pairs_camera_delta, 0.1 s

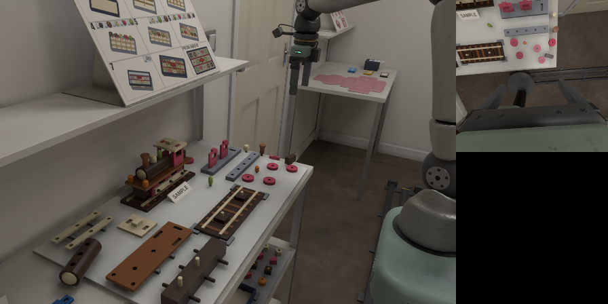R 212 -195 1075, -4 90 43, 46 -36 81, 110. Base. Camera 591, 4 -90 -43

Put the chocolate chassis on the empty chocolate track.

noop
